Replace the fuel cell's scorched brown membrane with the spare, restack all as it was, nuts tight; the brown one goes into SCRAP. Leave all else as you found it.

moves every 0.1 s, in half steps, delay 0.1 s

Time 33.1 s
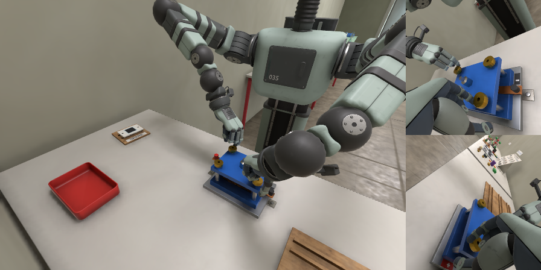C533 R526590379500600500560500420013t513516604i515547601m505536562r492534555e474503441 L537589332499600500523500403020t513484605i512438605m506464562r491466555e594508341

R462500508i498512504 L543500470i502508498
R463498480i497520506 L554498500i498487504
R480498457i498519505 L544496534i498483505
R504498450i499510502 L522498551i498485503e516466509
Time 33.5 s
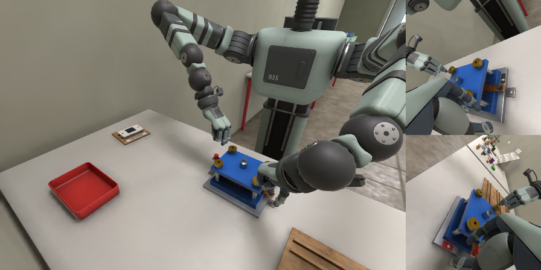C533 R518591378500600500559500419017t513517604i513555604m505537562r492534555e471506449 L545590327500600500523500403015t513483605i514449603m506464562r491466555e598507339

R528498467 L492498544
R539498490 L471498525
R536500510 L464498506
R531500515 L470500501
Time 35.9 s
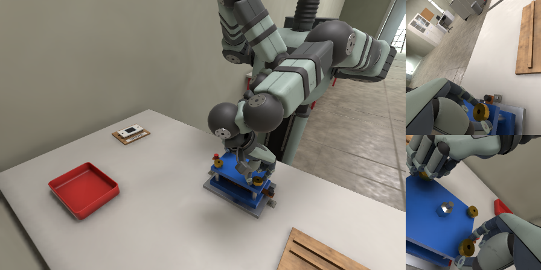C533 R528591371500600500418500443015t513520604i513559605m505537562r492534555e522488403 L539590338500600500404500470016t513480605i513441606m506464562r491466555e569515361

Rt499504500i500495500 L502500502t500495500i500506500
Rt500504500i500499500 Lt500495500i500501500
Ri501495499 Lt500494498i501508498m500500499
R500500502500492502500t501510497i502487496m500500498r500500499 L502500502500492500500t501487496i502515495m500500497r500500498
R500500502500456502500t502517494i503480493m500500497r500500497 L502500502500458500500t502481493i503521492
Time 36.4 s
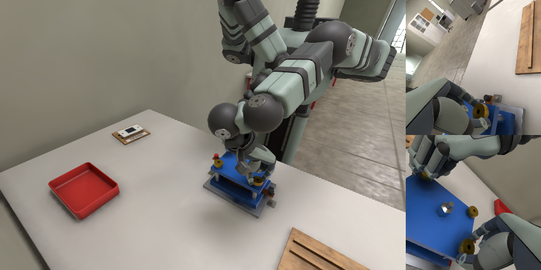C533 R528591371500600500418500443011t513522605i513557606m505537562r492534555e522488403 L539590338500600500405500470011t513477605i513443606m506464562r491466555e569515361

R500498502500418500500t502519494i503480493 L502500502498422500500m500500497r500500497
R500498502500410498500i503480493m500500497 L502500502500412500500t502480493m500500497
R502498502500418500500r500500498e367524564 L502498502500420500500r500500498
R502498502500422500500t500519494m500500497r500500498 L502498502500426500500m500500497r500500498
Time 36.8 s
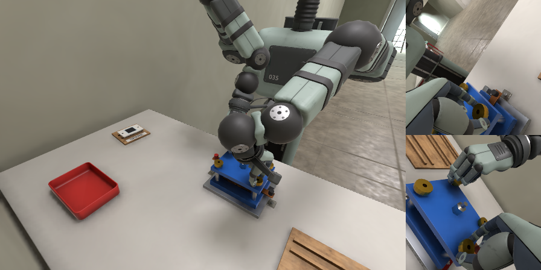C533 R528591371500600500459500409010t514523604i512555605m506537559r492534552e508487410 L539590338500600500433500426010t512476604i513445605m506464558r491466552e575514353

R502498504500424500500r500500498 L502500502498428500500
R502498504500424500500 L502500502498428500500m500500497r500500498
R502496502500422502500m500500498r500500498 L502500502500426502500
R502496502500412502500 L502500502500418502500r500499498
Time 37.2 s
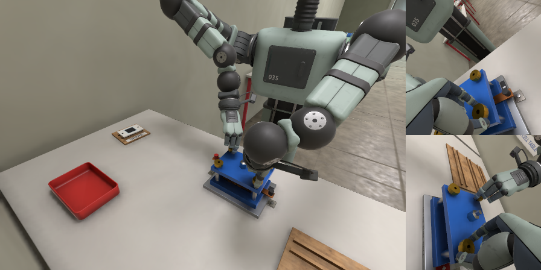C533 R528591371500600500512500401009t514524604i512555605m506537556r492534550e483497426 L539590338501600500480500402010t512476604i513445605m506463555r491466550e584510347

R502498502500398500500 L502500502500406500500m500499499r500499498
R502496502500390500500m500501498r500501499 L502500502500396500500
R502496502500386502500e505512476 L502500502498392502500
R502496502500386502500 L502500504498392502500t503480493i503519494m500499499r500499499
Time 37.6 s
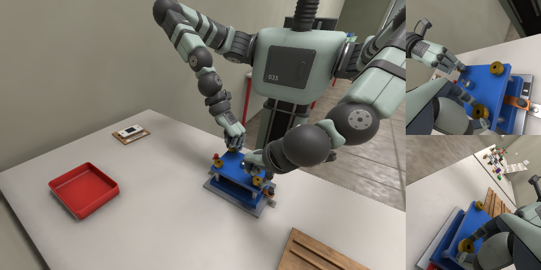C533 R528591371500600500576500435010t514524604i512555605m506537554r492534548e475503435 L539590338501600500549500413010t512477604i513445605m506463553r491465548e596501342

R502496502500386500500r500501499 L502500504500392500500
R502498504502388500500 L502500502500392500500
R502496504502388502500 L502500502498392500500
R500496504502386502500 L502500504498392500500
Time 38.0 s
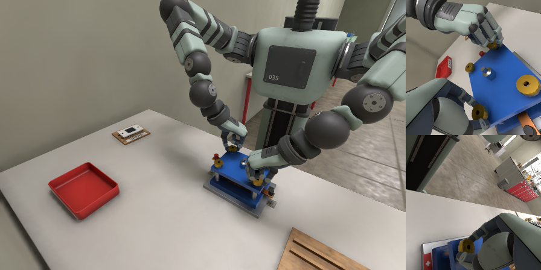C533 R528591371500600500599500512010t514524604i512555605m506538553r492536547e483501422 L539590338501600500597499475011t511477604i513445605m506462552r491464547e608491343

R500496504502390500500 L502500504498392500500
R502494504500426500500 L500500502498396500500
R502494504500470500500 L500500502498400500500
R498492504500494500500 L500496504498426500500
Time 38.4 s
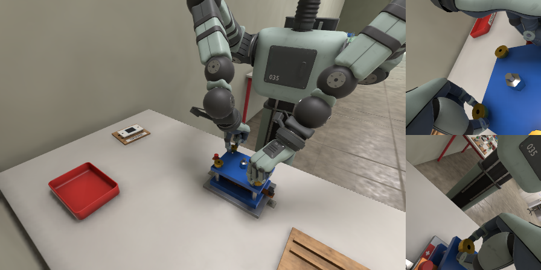C533 R528590371500600500573501569010t513524604i512555605m506538553r492536547e504495406 L539590338500600501587500549010t512476604i512445606m506462552r491464547e603484351

R498492504 L498494504498464498500
R502492502 L500492502
L500488502
L500488502
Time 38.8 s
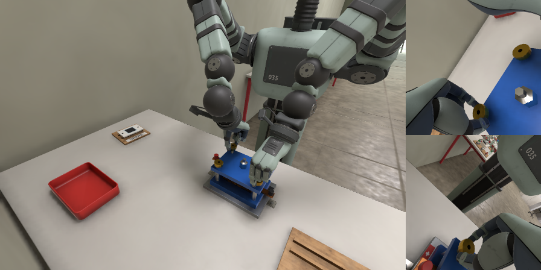C533 R528589371500600500572500570010t513524604i512555605m506538553r492536547e505494406 L539589338501600500572500569011t512476604i512445606m506462552r491464547e595482359

hold
hold
hold
Lt504481494
L500494502t502491498i502510498
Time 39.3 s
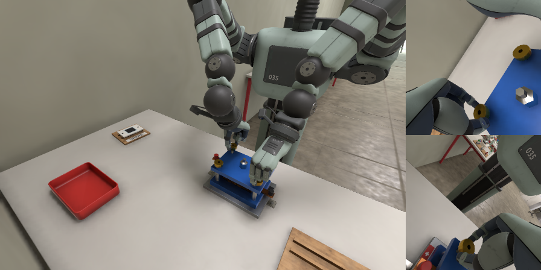C533 R528589371500600500572500569010t513524604i512555605m506538553r492536547e505494406 L539589338501600500572499569011t512476604i512445606m506462552r491464547e595482359

L500498502t499500500i500499500
L502502504t499500500
L502504504500506500500i500499500
Rt500518494r499501500 L502506502502540500500t500500499i500499500
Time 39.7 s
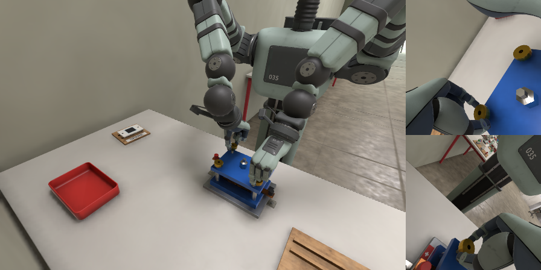C533 R528589371500600500572500569010t513524604i512555605m506538553r492536547e505494406 L539589338500600500572500569013t512478605i512443606m506462552r491464547e595482359

L502506502502576500500t501501500i500499500
L504502500502598500500t501505500i500494500m500500501r500500501
L502500500500606500500t501507500i500495499m500501504r500501504
L500498502500610502500t500505500m500502506
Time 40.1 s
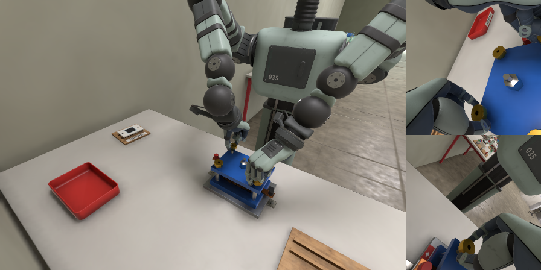C533 R528589371500600500572500569010t513524604i512555605m506538553r491536547e505494406 L539590338501600500596499529016t513480604i512441606m506462553r491464547e605485350

L500498504502610502500t500502500i500499500m500501506r500501505
L500498504502610500500t500499500m500500505r500501505
L502500502500610500500t500499500i500501500m500500504
L502500502500610500500
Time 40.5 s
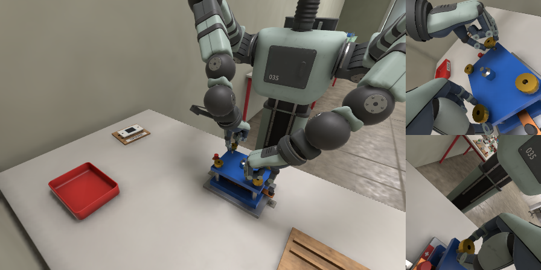C533 R528589371500600500572500569010t512524604i512555605m506538553r491536547e505494406 L538590338500600500588500452022t513484604i512437606m506463560r491466553e606493343

L502500504500610500500r500500501
L502498504500608498500
L502498504500604498500
L502498504500572498500
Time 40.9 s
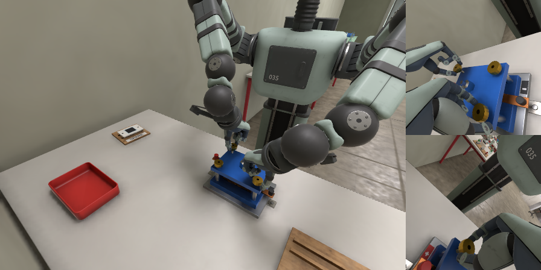C533 R528589371500600500572500569010t512524604i512555605m506538553r491536547e505494406 L538590338500600500526500403020t513484604i512438605m506464562r491466555e593503343

L504498502500530500500
L504498502
hold
hold
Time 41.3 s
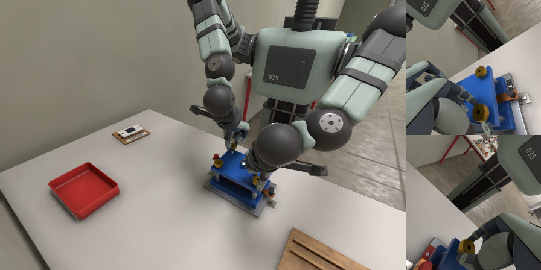C533 R528589371500600500572500569010t512524604i512555605m506538553r491536547e505494406 L539590338500600500493500400020t513484604i512438605m506464562r491466555e587508345

hold
hold
L500498502
hold
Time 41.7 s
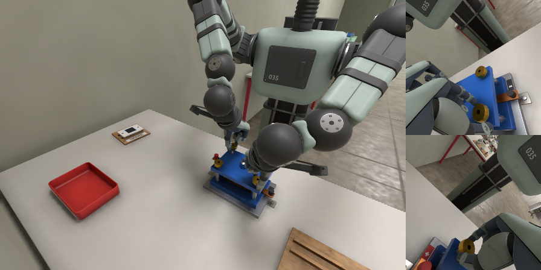C533 R528589371500600500572500569010t512524604i512555605m506538553r491536547e505494406 L538590338500600500494500400020t513484604i512438605m506464562r491466555e587508345

L502498502
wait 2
Lt500498500i500503500
L504498502502500500500t500495500i500505500
Li500505500
Lt500496500i500505500
Lt500496500i500505500
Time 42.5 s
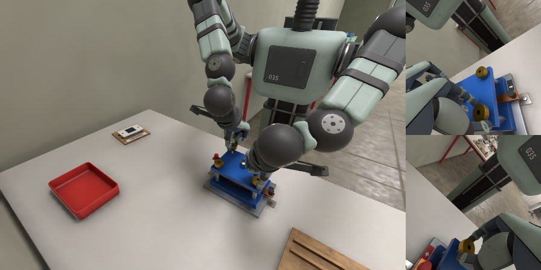C533 R528589371500600500572500569010t512524604i512555605m506538553r491536547e505494406 L539590338500600500494500400015t513480604i512442605m506464562r491466555e588508345

Lt500499500i500501500
Lt500494499i501507498
L502500502500494500500t501486496i502514495m500500498r500500498
L502500502498456500500t502480494i504519493m500500497
L502498502498414500500t502481494i503518494r500500497
